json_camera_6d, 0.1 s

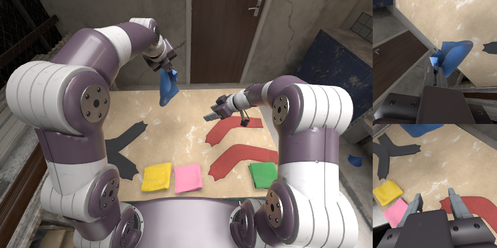R 109 -48 714, -55 21 81, 53 -66 53, 60. L -71 -224 622, 16 2 99, -82 56 12, 8. Base. Head 0 52. Camera 1599, 0 -62 -79
{"right": {"position": [0.109, -0.048, 0.714], "rotation": [-0.649, -0.719, -0.248, 0.531, -0.662, 0.529], "gripper": 0.060}, "left": {"position": [-0.071, -0.224, 0.622], "rotation": [0.548, 0.829, -0.106, -0.821, 0.558, 0.123], "gripper": 0.008}, "base": [0.000, 0.000, 0.000], "head": [-0.001, 0.906]}

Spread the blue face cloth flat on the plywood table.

{"right": {"position": [0.109, -0.048, 0.714], "rotation": [-0.649, -0.719, -0.248, 0.531, -0.662, 0.529], "gripper": 0.060}, "left": {"position": [-0.071, -0.224, 0.622], "rotation": [0.548, 0.830, -0.106, -0.821, 0.558, 0.123], "gripper": 0.008}, "base": [0.000, 0.000, 0.000], "head": [-0.001, 0.906]}
